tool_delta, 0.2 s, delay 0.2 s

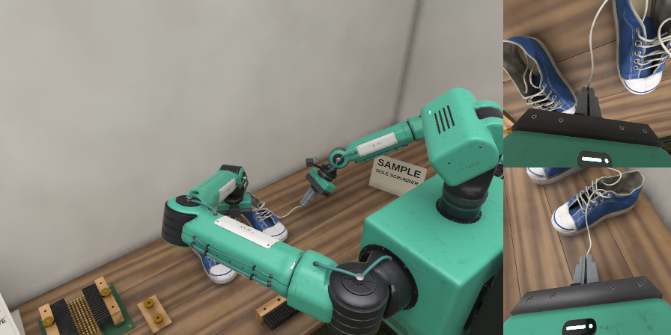R 161 991 1133, -58 78 -23, -39 -1 92, 2. L -85 977 997, 2 100 -6, 100 -1 10, 2. Base. Camera 1073, -2 59 81, 100 3 0

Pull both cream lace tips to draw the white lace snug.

R490560472508501491498 L504470474495511529498 B500500500
